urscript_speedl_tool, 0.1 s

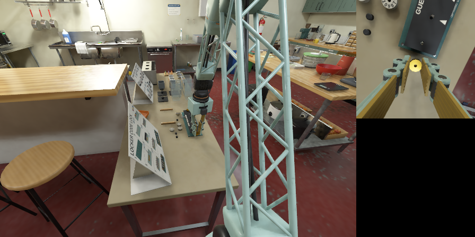R 122 619 709, 0 100 1, 94 0 33, 24. Base. Head -31 36. Camera 680, 0 59 81, 100 0 0

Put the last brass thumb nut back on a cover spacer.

speedl(in_tool([0.120, 0.044, -0.021, 0.02, -0.03, -1.51]), a=5)
rq_move(255)
set_base([0.000, 0.000, 0.00])
set_head([0.00, 0.00])
